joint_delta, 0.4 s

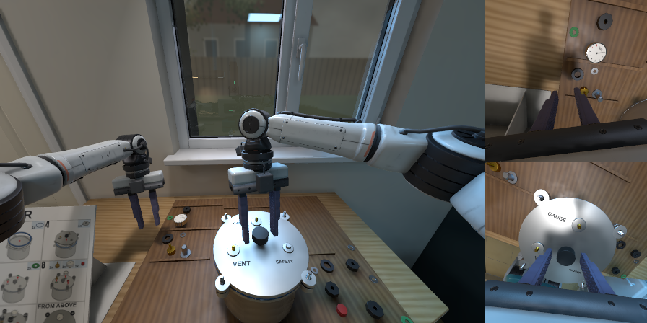R joints 106 17 -94 78 115 -102 -130, 447 -74 194, -22 -4 -97, 21 -98 -1, 63. L joints 100 18 -116 32 -60 97 26, 593 268 111, -20 -6 -98, 26 -97 0, 36. Torso joints 360. Base. Camera 162 -7 514, 91 -7 -41, -8 -100 0

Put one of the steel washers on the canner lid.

R500504504499505497497501 L500500500501500500500500 B500500500
